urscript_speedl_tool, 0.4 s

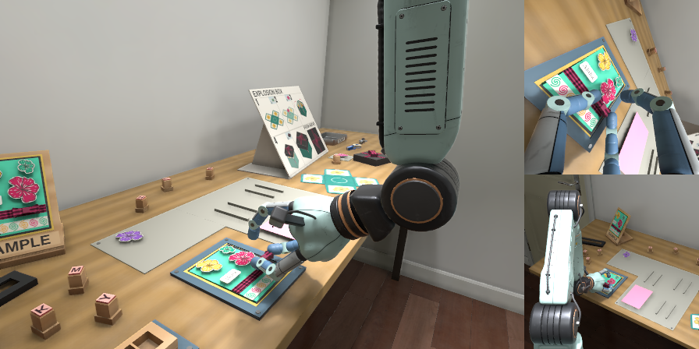R 7 265 447, -69 57 45, 23 -41 88, 35, tips 0 -26 146, 21 12 146, -23 13 146. Base. Camera 308, 1 31 95, 100 -2 0

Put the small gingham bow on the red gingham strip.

speedl(in_tool([-0.003, -0.010, 0.008, 0.00, 0.00, 0.00]), a=5)
rq_move(196)
set_thumb([0.000, 0.000, 0.000])
set_index([0.000, 0.000, 0.000])
set_middle([0.000, 0.000, 0.000])
set_base([0.000, 0.000, 0.000])
